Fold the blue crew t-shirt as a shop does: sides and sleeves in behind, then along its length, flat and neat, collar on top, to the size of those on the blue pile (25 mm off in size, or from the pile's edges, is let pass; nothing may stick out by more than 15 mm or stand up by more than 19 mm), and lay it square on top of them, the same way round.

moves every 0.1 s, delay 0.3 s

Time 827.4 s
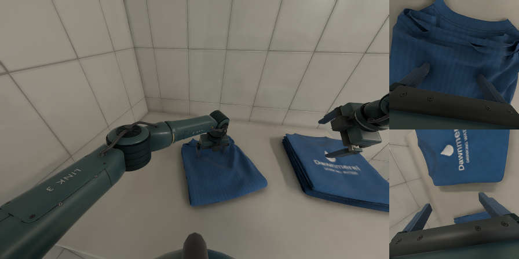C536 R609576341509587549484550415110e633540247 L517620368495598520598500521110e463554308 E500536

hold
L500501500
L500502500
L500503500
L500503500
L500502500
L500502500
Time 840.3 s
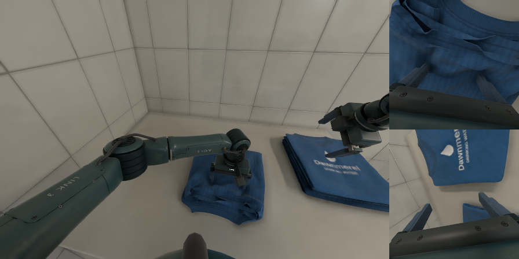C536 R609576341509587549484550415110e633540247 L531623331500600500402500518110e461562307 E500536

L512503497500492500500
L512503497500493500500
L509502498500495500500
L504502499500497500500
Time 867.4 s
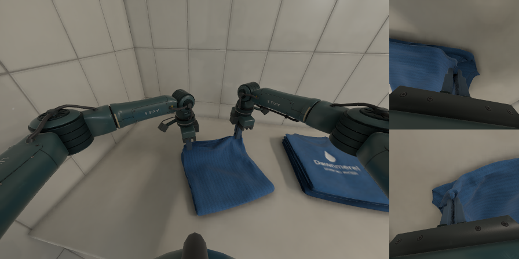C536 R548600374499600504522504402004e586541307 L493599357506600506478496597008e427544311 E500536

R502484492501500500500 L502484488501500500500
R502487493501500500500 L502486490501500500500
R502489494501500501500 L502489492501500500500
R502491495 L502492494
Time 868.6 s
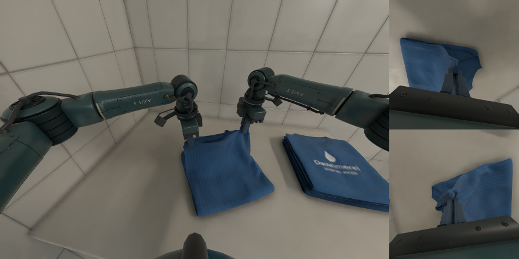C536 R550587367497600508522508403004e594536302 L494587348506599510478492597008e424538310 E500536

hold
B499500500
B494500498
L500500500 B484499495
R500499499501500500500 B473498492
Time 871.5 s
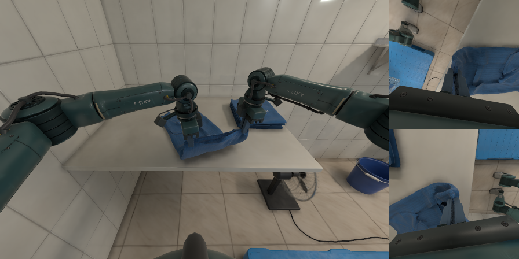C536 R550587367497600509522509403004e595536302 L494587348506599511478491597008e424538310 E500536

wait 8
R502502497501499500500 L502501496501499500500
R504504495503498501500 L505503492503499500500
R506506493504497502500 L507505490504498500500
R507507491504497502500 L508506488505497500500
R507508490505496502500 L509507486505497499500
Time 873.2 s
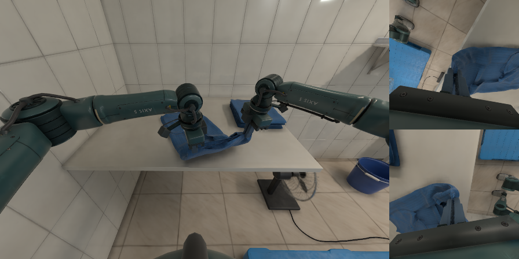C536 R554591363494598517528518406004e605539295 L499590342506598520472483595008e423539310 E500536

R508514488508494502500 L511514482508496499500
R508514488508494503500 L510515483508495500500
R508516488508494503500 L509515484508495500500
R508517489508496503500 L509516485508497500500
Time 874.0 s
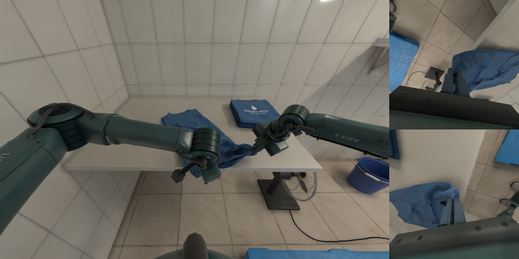C536 R561604352483591537539541417004e622546277 L507603328503590543462462584008e433544312 E500536

R505516492507500504500 L506519490509501502500
R504516493507500503500 L505518491508501502500
R504516493506500503500 L504518492507500502500
R503514494506500503500 L503516493507500502500
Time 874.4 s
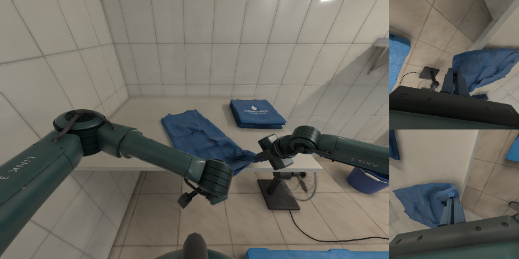C536 R563611348477585548536553423004e626550268 L510611323500583555464449578008e441548312 E500536

R502512495505500502500 L503515494506501502500
R502510496504500502500 L503512495505501502500
R502508497503500502500 L502509496503500501500
R501504498502500501500 L501505498502500501500
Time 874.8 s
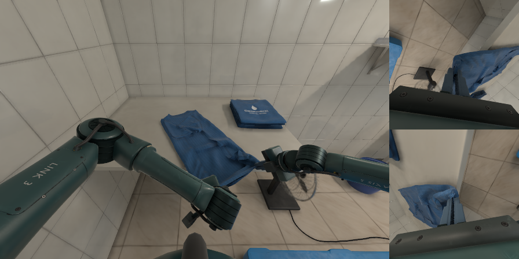C536 R565618345474579555534561428004e628552263 L512619319498577564466439572008e448553311 E500536

L500502500
hold
R500500501
hold
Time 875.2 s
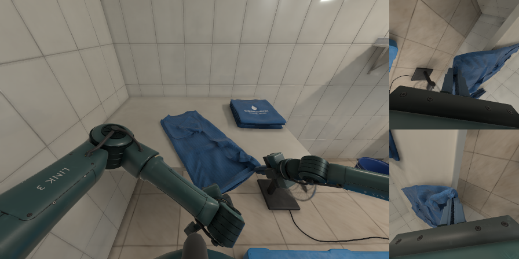C536 R565621344472577558533564431004e628553261 L513622318497574567468435569007e451555311 E500536

L500501500
R499502500 L499504501
R498503501 L498508502
R498504502 L497511503
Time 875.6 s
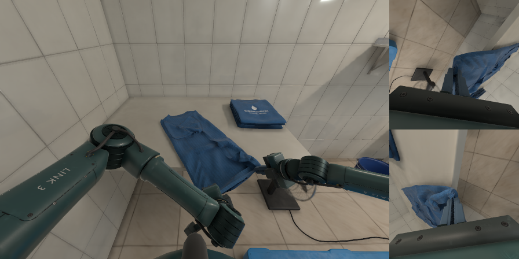C536 R565621344472577558533564431004e628553261 L513622318497574567468436569007e451555311 E500536

R498505502e498500505 L496513504
R497506502e498501505 L496514504
R497505502e498502504 L496514504
R498504501e498503503 L497511503
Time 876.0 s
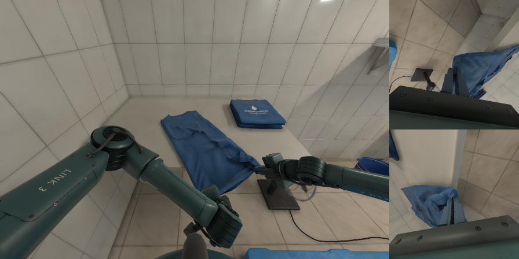C536 R565622345472577558533564431004e628553263 L512626319497574567468436569007e450557310 E500536

R499502501500500500516e499501502 L498507502499500500513
R501498498e501499498 L499500499
R502493496501500500527e503497494 L500494496500500500525
R503489494e504494492 L500489493
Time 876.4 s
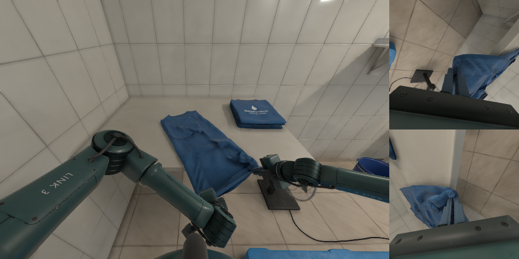C536 R564624346472577558533564431004e627554264 L510632321497574567468436569007e449560310 E500536

R504487493500500500524 L500487491500500500522
R504486492 L501487490
R503486491 L501486491
R504486492 L500486491
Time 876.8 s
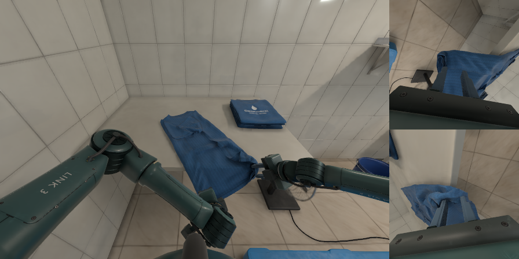C536 R565621344473576559533565431039e629552261 L510629319497574567468436570040e449558310 E500536

R504487493 L500487492
R503490494 L501490494
R502493496 L500493495
R501496498 L500496497
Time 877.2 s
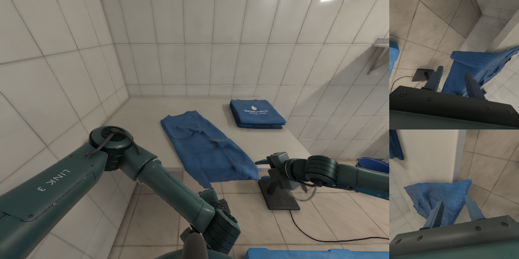C536 R566615340473576558533565431050e631549256 L510623315497574567468436570050e450556311 E500536

hold
hold
hold
hold
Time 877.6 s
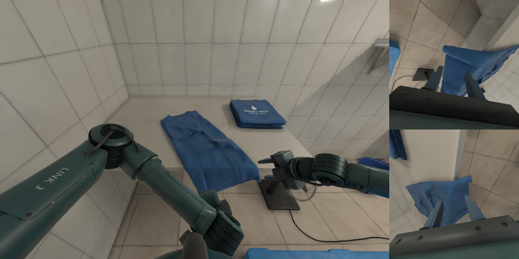C536 R567612338472576558533564431050e631549254 L510620313497574567468436570050e451555311 E500536

hold
hold
hold
hold
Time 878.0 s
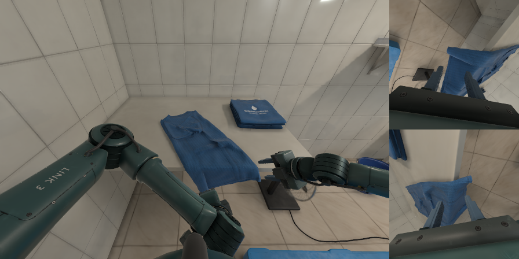C536 R567612338472576558533564431050e631549254 L510620313497574567468436570050e451555311 E500536

hold
hold
hold
hold
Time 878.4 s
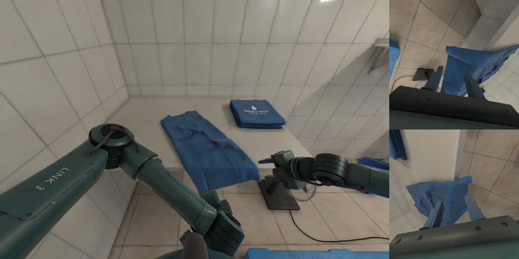C536 R567612338472576558533564431050e631549255 L510620313497574567468436570050e451555311 E500536

hold
hold
hold
hold
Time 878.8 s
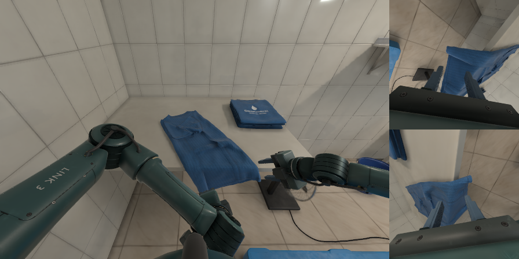C536 R567612338472576558533564431050e631549255 L510620313497574567468436570050e451555311 E500536

hold
hold
hold
hold
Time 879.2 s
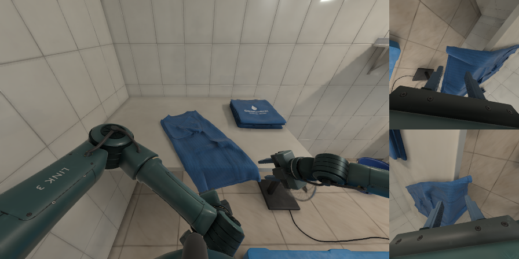C536 R567612338472576558533564431050e631549255 L510620313497574567468436570050e451555311 E500536

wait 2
R499498500500500499500 L497496503499497498520
R499496500499500499500 L494492506498495497500
R498494501498500499500 L492489508497494496500
R499493501498499498500 L492487509497493495500
R499492500499499498500 L490485511496491494500
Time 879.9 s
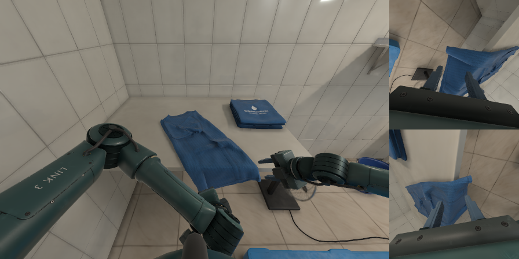C536 R567611338473577558533564430050e631548255 L509618314496575566463438569062e448554311 E500536

R499492500498499498500 L489484512495490494500
R499491501498500497500 L488483513495490494500e478489501
R499490502498500497500 L487482514495489493500
R499489502498499497500 L486482514495488492500
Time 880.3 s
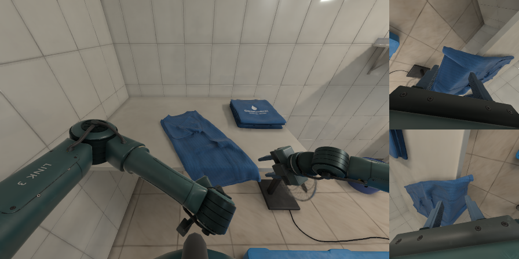C536 R566608339475579555536561429050e631548256 L505612318495580560450446567070e440552312 E500536

R499489502497499497500 L485484514495487492500
R500489502497499497500 L485487515494487492500
R500489502497499497500 L484490515494486492500
R500488502497499497500 L483494515495485492500
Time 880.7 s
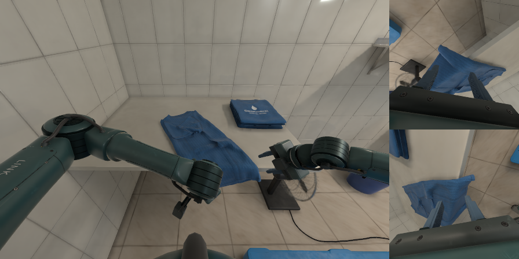C536 R566603339478582552539556427050e630547259 L499604324495585553432458561070e429548311 E500536

R501488502497499497500 L482497516497484493500
R501488503497499497500 L481498516498482494500
R501488503497499497500 L481499515498481495500
R501488503497500497500 L480499516498481496500
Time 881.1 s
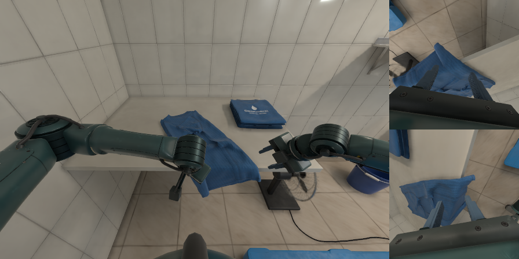C536 R566598340481586548543551425050e629545261 L492601331494589545416471546070e420549309 E500536

R501489502496500496500 L480499516499482495500
R502489503495500497500 L480499516499482495500
R503489503494500497500e496492510 L480499515498482495500e494501497
R504489503494499497500 L481499514498482495500
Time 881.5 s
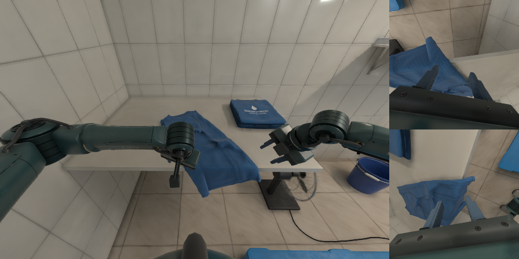C536 R566593341485589543546545423050e628544265 L483600338489591541404480520070e414550307 E500536

R505489503495500497500 L481499514499482495500
R505489503495500498500 L481500513499482496500
R505490503494500498500 L481500512498483496500
R506491504494500497500 L482500512498484496500
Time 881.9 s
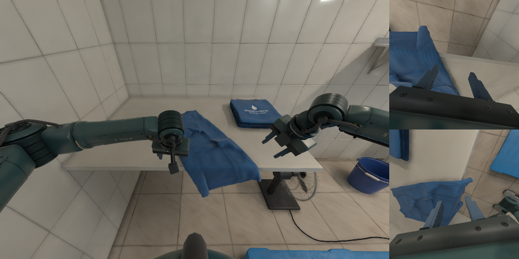C536 R568588343489593535548536420050e626540269 L474599344486593535401488494070e410551305 E500536

R506491504495500497500 L483500512499484496500
R507491504496500498500 L483500511499485496500
R506492503496500498500 L484500509499486496500
R506493503496500498500 L486500508499487497500
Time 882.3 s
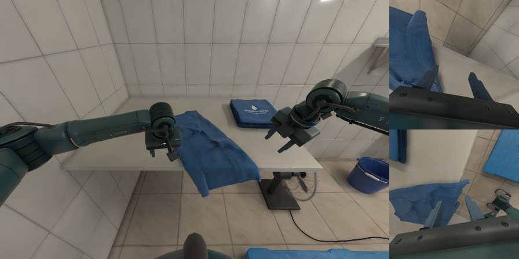C536 R571583344492596527549528417050e624538273 L466599349484594529405493469070e407552303 E500536

R505493503496500498500 L487500508499488497500
R505494503497500498500 L488500508499489497500
R505495503497500499500 L489500507499490498500
R504496502497500499500 L491500505500492498500
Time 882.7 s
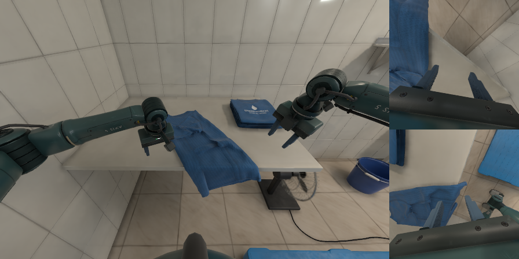C536 R573580345494598521550521416050e622537276 L460599353484596524413498450070e404552302 E500536

R504497502498500499500 L493500504500494498500
R502498501499500499500 L496500502
L499500501500499500500
L500500500
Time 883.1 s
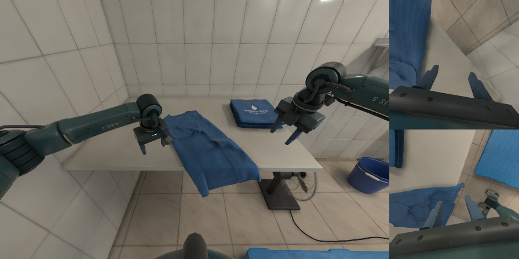C536 R575578346496598517550517415050e621536278 L456599356485597521420500440070e403553301 E500536

hold
B501500500
B507501498
B518504493
B532507489
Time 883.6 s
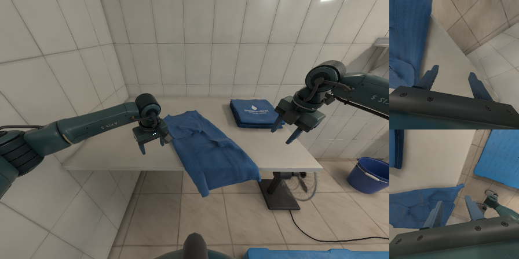C536 R575578347497598517550516415050e621536278 L455599356485597521421500439070e403553301 E500536

B543509485
B552510482
B557511480
B560511479
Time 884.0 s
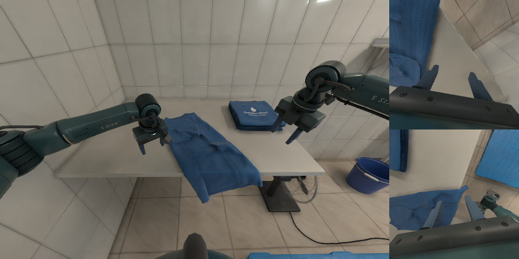C536 R575578347497598517550517415050e621536278 L455599356485597521421501439070e403553301 E500536

B560511478
B558511479
B552510482
B542508485
